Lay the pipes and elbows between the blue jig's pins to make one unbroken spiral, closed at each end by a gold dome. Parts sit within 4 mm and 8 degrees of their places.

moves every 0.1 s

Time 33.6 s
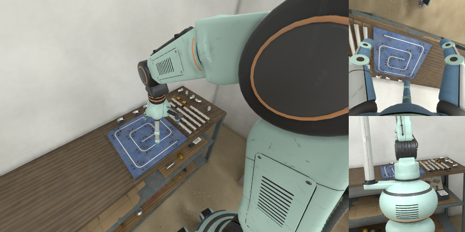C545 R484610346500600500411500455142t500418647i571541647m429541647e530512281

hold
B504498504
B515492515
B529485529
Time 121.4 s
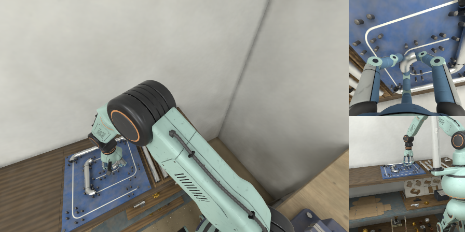C545 R424669334491600502405491531025t500481645i519510646m481510646e483546302

R500512500
R500510500
R500509500
R500506500
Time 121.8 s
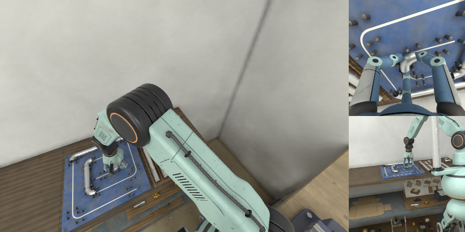C545 R424674334491600502405491531025t500481645i519510646m481510646e482549303

R500504500
Rt500500499i495498497m505498497
Rt500493501i503503499m498502499
Rt500488502i508506501m492506501
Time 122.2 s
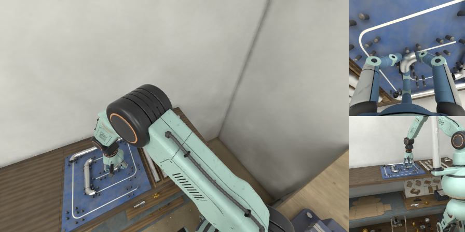C545 R424674334491600502405491531029t500478645i520511645m480511645e481549303

Rt500488502i509506501m491506501
hold
hold
Rt500497500m499501500
hold
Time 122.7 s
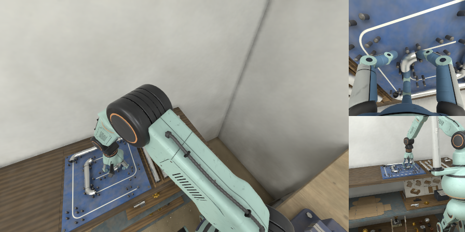C545 R424674334491600502405491531049t500468646i528516647m472516647e481549303

hold
Rt500498501
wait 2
R500496500
R500490500
R501483502t500501500
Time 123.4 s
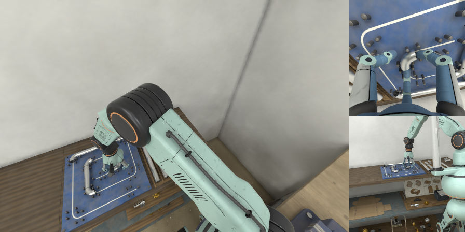C545 R424672334491600502405491531050t500466647i528516647m472516647e482548302

R504479505500501500500t500506500i496498500m504498500
R510479512500504499500t500504499i496498499m504498499
R515480520500506499500t500505500i496498500m504498500
R521488527499508499500t500504499i496498499m504498499
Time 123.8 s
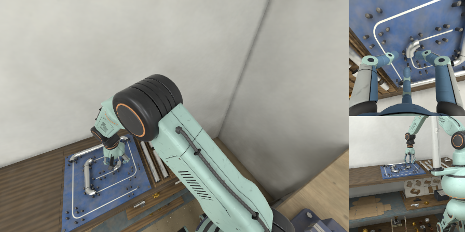C545 R428663339492600503407491536042t500471647i525514646m475515646e487543303

R525496533499510499500t500501500i501500500m499500500
R529500537499511499500i500500501m500500501
R531501539499512499500m499500501
R531501539499512499500
